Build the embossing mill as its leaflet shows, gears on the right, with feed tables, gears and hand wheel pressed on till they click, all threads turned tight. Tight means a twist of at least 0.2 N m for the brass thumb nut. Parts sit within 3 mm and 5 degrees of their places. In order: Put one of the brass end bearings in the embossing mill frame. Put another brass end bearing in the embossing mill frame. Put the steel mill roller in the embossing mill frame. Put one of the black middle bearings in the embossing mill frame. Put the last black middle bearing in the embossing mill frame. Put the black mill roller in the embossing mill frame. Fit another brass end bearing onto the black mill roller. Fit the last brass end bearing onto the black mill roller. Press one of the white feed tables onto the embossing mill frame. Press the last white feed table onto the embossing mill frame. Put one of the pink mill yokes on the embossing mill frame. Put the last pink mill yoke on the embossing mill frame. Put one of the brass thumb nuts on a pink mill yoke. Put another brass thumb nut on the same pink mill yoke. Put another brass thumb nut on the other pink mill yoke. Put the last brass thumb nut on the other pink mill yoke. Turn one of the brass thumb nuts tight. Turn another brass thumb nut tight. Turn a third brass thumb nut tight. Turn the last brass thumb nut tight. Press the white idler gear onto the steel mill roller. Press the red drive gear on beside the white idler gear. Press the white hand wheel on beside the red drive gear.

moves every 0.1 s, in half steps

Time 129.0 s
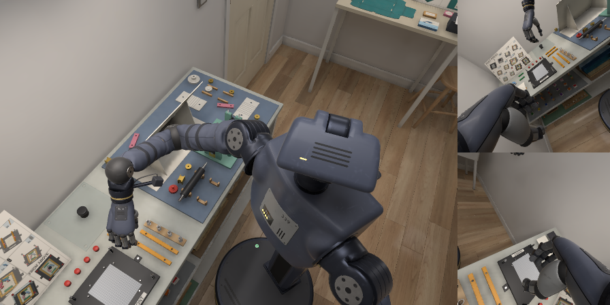C555 R442735341500600500499500400034t515522625i521571626m504571625r488572622l472574609e466726423 L513720254500600500586500449034t515477625i521428626m504429625r488428622l473426610e591724222

B500500429
B500500426
L498500501 B500500423
B500500420
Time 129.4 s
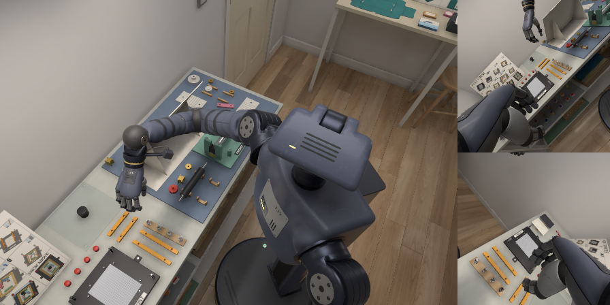C555 R443735369500600500477500403034t515522625i521571626m504571625r488572622l472574609e485726444 L493720269500600500572500431034t515477625i521428626m504429625r488428622l473426610e563724220

B500500418
B500500416
B500500414
B500499413
